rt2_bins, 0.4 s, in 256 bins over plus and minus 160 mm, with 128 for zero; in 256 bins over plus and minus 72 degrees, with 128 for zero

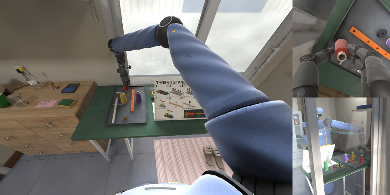R 967 31 93, 0 0 -100, -93 -37 0, 33, tips 0 -29 177, 15 27 178, -15 27 178. Base. Camera 140 -19 637, 72 -14 -68, -19 -98 0

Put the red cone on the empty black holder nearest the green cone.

0 119 106 161 128 128 128 225 128 129 128 128 127 127 128 128 128 128 128 128
